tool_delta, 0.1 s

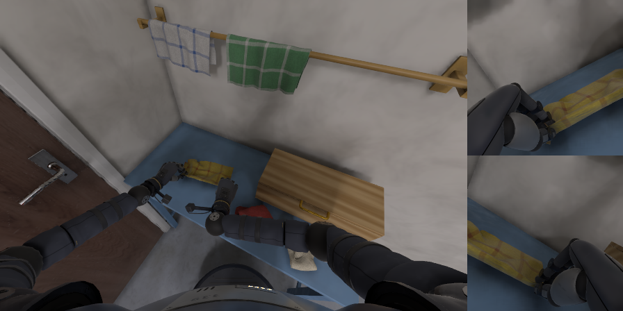R -42 689 370, -1 83 55, 28 -53 80, 0, tips 15 36 126, 20 49 125, 4 48 125, -13 47 122, -27 49 110. L -226 690 433, 35 83 42, -28 53 -80, 0, tips 15 -37 125, 21 -49 125, 4 -49 126, -13 -47 122, -28 -49 109. Base. Head 0 52. Camera 720, 0 79 61, 100 0 0

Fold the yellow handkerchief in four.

R504490492501501500500t502520493i499490496m500497498r500500500l500500500 L499510492499499500500t502479492i498511495m500507496r500499500l500499500 B500500500
